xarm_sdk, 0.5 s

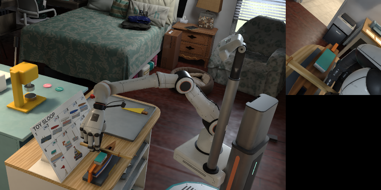R 340 637 94, 0 -1 -100, -51 86 -1, 8, tips 22 52 176, 33 82 177, 9 80 178, -14 57 91, -30 56 82. Base. Camera -617 1375 1070, 59 -65 -48, -70 -71 9
arm.set_servo_cartesian([340.1, 636.8, 94.0, -179.5, -0.3, -149.5])
arm.set_gripper_position(48)
arm.move_thumb(21.7, 52.3, 176.4)
arm.move_index(33.4, 81.9, 177.5)
arm.move_middle(9.0, 80.4, 178.0)
arm.move_ring(-13.8, 57.0, 91.2)
arm.move_little(-30.3, 56.0, 82.3)
base.move(0.0, 0.0, 0.0)

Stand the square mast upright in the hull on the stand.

arm.set_servo_cartesian([339.3, 638.0, 106.6, -179.5, -0.3, -149.5])
arm.set_gripper_position(0)
arm.move_thumb(22.6, 67.3, 171.6)
arm.move_index(32.5, 75.1, 175.7)
arm.move_middle(8.3, 72.6, 175.2)
arm.move_ring(-13.7, 58.0, 83.5)
arm.move_little(-29.7, 58.0, 75.6)
